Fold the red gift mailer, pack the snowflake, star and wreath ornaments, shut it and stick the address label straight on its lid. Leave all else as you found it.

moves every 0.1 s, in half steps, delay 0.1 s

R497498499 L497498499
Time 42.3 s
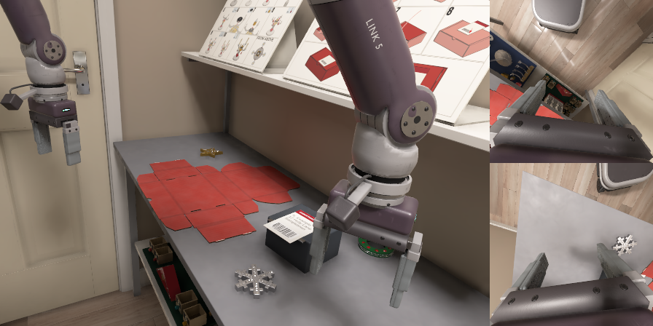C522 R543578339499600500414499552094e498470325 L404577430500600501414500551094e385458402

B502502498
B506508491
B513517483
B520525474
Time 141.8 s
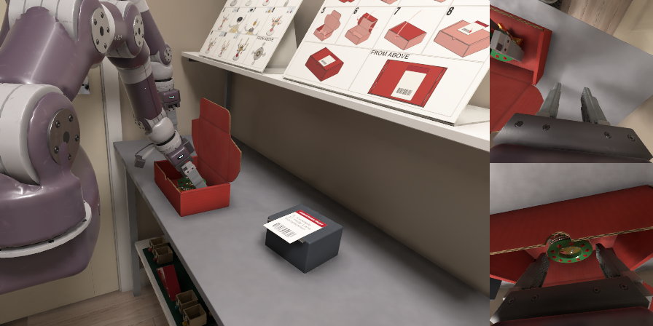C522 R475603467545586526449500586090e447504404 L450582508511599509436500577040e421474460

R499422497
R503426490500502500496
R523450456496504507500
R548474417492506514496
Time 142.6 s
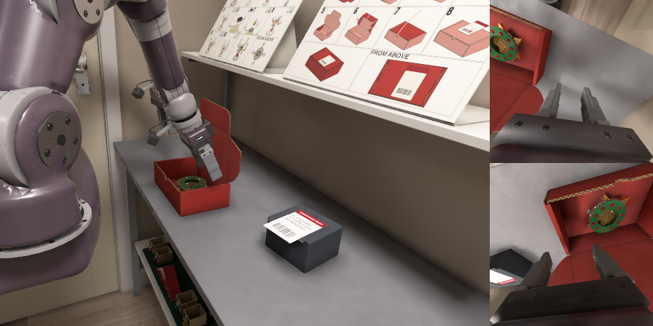C522 R489587441533593518455498589078e459482387 L450582508511599509436500577040e421474461

R561490392491510516500 L519498456
R562490390491508516496 L537498417
R563488388490508517500 L544496396
R561488387490510517496 L546496393500498500500
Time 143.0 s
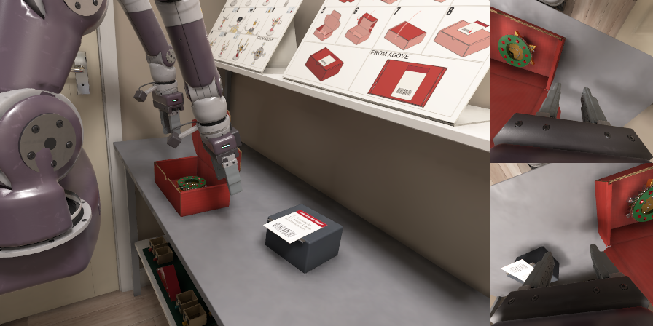C522 R501586422524596512460498592070e466476380 L455582497511599510436499577040e423472456

R559490391491508516500 L545498394
R561492392493506512496 L540498403
R561492392494504506500 L525498438
R561490392496504502496 L508498475
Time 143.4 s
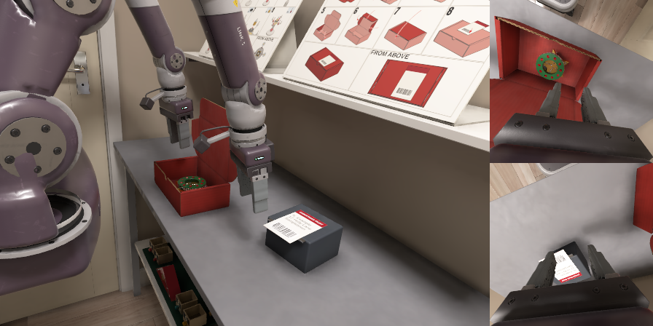C522 R514584400514599507465499594062e476471369 L464582476510599510435499576040e428469444

R561492392
R561492392498500499496
R561492392497500498500
R556494396497502498496
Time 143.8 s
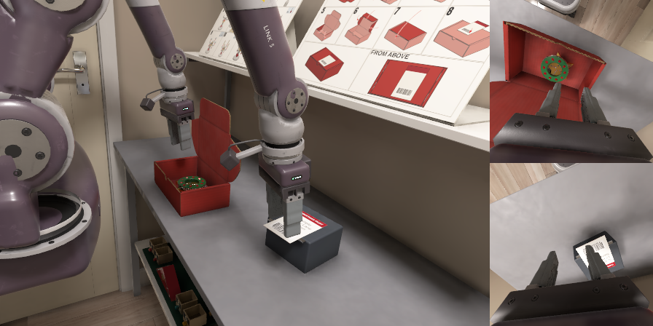C522 R528582375513599506465499594054e485469353 L465582475511599509435500576040e428468443

R535496432
R513496473498500499496
hold
R498498499498500499496
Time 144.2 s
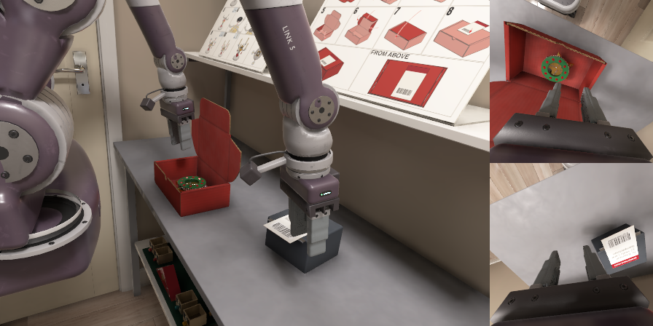C522 R533582366513599506466499594046e487469349 L465582475511599509435500576040e428468443

hold
B497506500
B492517500
B486529500
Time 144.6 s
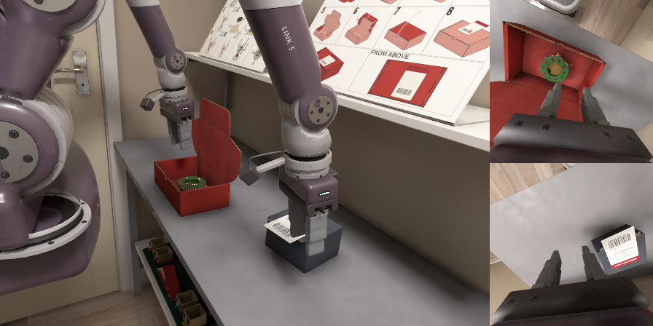C522 R531583367513599505466499594042e484469351 L463581476510599510435499576040e425468445

B480539500
L494500503 B476548501
B474554501
B472557501
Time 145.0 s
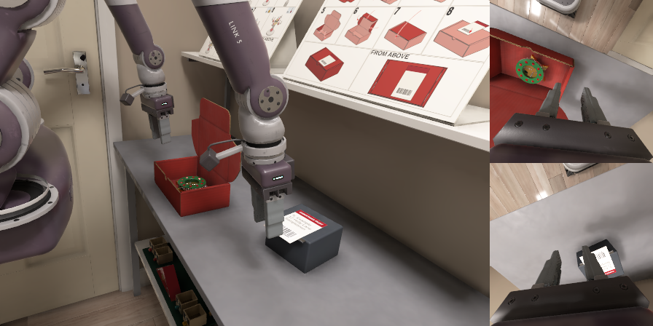C522 R512582380514599505466500594042e466469363 L444582489511599509435500576040e407468457

B472556500
B474554500
B477548500
B480540501
